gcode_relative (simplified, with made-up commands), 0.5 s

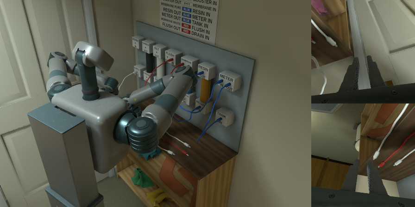R 385 -48 103, 7 -61 -79, 100 2 7, 21. L 531 487 111, 26 61 -75, -88 46 7, 21. Base. Camera -527 -753 1042, 68 52 -52, 59 -80 -2

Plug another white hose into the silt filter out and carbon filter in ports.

T1 G91 G1 X32.1 Y-41.8 Z-25.1 A-1.7 B2.1 C-9.2 S21.4
T2 G91 G1 X46.3 Y-28.1 Z-28.0 A-1.6 B-1.6 C6.1 S21.3
